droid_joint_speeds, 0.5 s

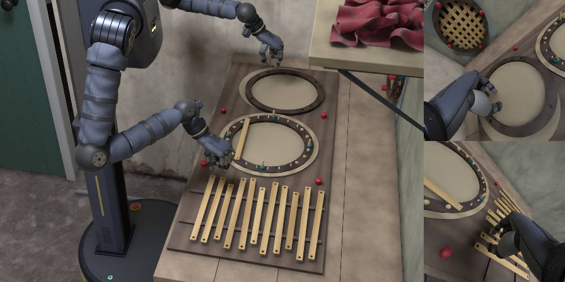R joints -11 34 -38 126 -15 -77 52, 347 -194 74, -1 -14 -99, 100 -7 0, 12, tips 15 28 125, 15 66 125, 7 43 74, -9 40 66, -22 39 60. L joints -6 49 -7 110 35 -57 19, 468 362 124, 0 0 -100, -100 6 0, 12, tips 15 -28 124, 15 -66 126, 6 -44 74, -10 -40 66, -21 -39 60. Torso joints 861. Base. Camera 541 -1525 1285, -12 76 -63, 99 15 -1

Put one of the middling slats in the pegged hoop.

[-0.43, 0.62, 0.37, 0.00, 0.22, 0.56, 0.28, 0.88, 0.000, 0.000, 0.000, 0.000, 0.000, 0.000, 0.000, 0.000, 0.000, 0.000, 0.000, 0.000, 0.000, 0.000, 0.000, 0.00, 0.00, 0.00, 0.00, 0.00, 0.00, 0.00, 0.88, 0.000, 0.000, 0.000, 0.000, 0.000, 0.000, 0.000, 0.000, 0.000, 0.000, 0.000, 0.000, 0.000, 0.000, 0.000, 0.000, 0.000, 0.000, 0.000]
